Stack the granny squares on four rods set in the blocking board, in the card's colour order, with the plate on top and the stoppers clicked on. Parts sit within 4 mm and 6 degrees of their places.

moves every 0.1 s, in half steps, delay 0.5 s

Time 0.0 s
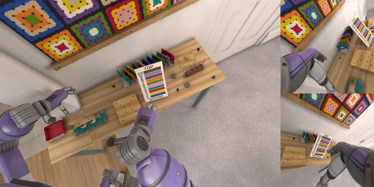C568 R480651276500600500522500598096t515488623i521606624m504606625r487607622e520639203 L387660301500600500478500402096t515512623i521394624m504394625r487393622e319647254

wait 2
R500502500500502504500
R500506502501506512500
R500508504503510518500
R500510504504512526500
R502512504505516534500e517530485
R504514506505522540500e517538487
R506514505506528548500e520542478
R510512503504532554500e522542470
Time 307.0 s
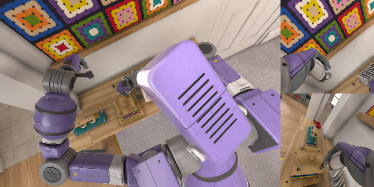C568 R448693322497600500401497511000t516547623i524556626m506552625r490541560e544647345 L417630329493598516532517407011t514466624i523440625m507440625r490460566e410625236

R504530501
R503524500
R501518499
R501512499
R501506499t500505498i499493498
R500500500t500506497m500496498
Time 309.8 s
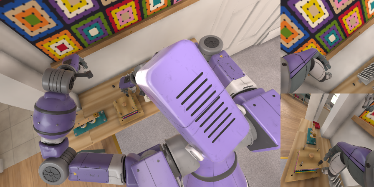C568 R459683323500600499401500514027t516526625i524568626m506568626r490540566e553641349 L416631329493598516532517407011t514466624i523440625m507440625r490460566e410625236

R603516519496506499500e610500488
R605516522497506497500e615498479
R603518522499506499500e614500469
R603518525499506499500e615496459
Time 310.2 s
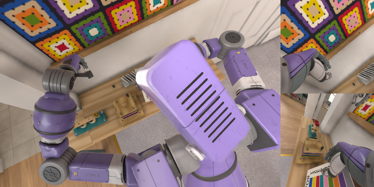C568 R482685327499600497402499518028t515525624i523568626m506569625r490540566e576643352 L416631329493598516532517407011t514466624i523440625m507440625r490460566e410625236

R601524529499506499500e610496450
R597528534500504497500
R596530535500504497500
R599530535500504497500
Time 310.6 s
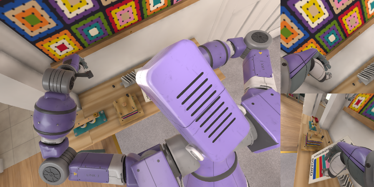C568 R503688331499600495403500523028t515525624i523568626m506569625r490540566e600643348 L416630329493598516532517407011t514466624i523440625m507440625r490460566e410625236

R597528534501504499500
R599528532503504500500
R600528531503504500500
R600528531503504500500
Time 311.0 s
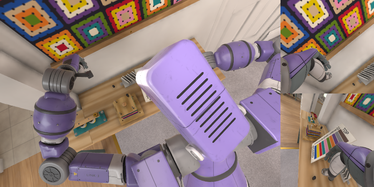C568 R527695339500600495404501526028t515525624i523568626m506569625r490540566e623642336 L416631329493598516532517407011t514466624i523440625m507440625r490460566e410625236

R600528531504506498500
R600528531
R597528528501504499500
R594532528503504500500e521486454
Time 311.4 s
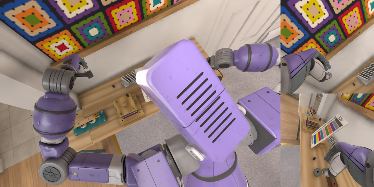C568 R545700345500600496404501529028t515525624i523568626m506569625r490540566e639638320 L416631329493598516532517407011t514466624i523440625m507440625r490460566e410625236

R584540527e514496467
R567544522503502500500
R540546513
R516542504
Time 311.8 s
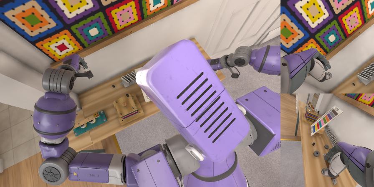C568 R566706351500600498405500532028t515525624i523568626m506569625r490540566e647633306 L416631329493598516532517407011t514466624i523440625m507440625r490460566e410625236

R503524500
R500508500
hold
hold
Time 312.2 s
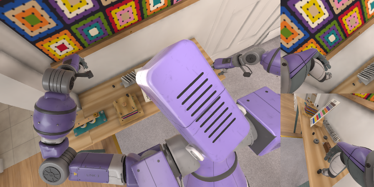C568 R581714355499600500406499534028t515525624i523568626m506569625r490540566e649632302 L416631329493598516532517407011t514466624i523440625m507440625r490460566e410625236

hold
R499510501
R497522500
R497530500
R500532500
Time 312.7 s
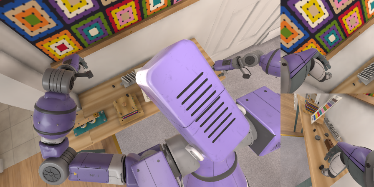C568 R581718355500600500406500534028t515525624i523568626m506569625r490540566e648633303 L416631329493598516532517407011t514466624i523440625m507440625r490460566e410625236

R500528500
R500524500
R500514500
hold
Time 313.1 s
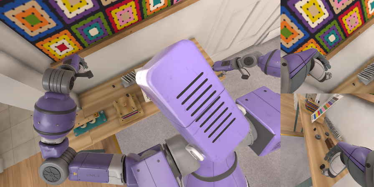C568 R581722356500600500406500534028t515525624i523568626m506569625r490540566e648634305 L416631329493598516532517407011t514466624i523440625m507440625r490460566e410625236

R500500500
hold
Rt500504500i500496500m500497500
Rt500506500i500494500m500495500
